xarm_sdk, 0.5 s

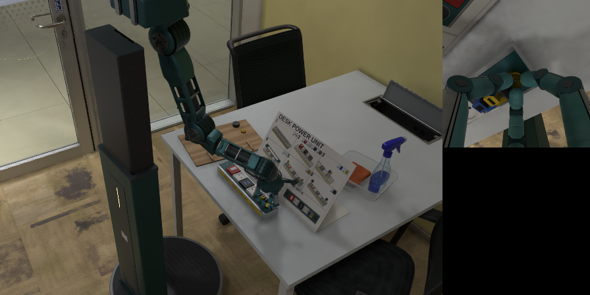R 288 -315 60, 0 -1 -100, -95 -30 0, 13, tips 0 -14 148, 13 8 150, -13 7 149. Base. Camera -669 -1160 1323, 51 60 -62, 78 -63 2
arm.set_servo_cartesian([287.8, -315.5, 59.6, 180.0, -0.6, -72.4])
arm.set_gripper_position(73)
arm.move_thumb(0.0, -13.9, 148.2)
arm.move_index(13.2, 7.6, 149.7)
arm.move_middle(-12.9, 7.4, 149.3)
base.move(0.0, 0.0, 0.0)

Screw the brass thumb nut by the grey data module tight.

arm.set_servo_cartesian([288.6, -314.0, 55.5, 180.4, 0.0, -66.0])
arm.set_gripper_position(192)
arm.move_thumb(0.0, -25.2, 152.8)
arm.move_index(21.3, 12.1, 153.5)
arm.move_middle(-20.5, 12.1, 152.4)
base.move(-0.1, 0.0, 0.0)
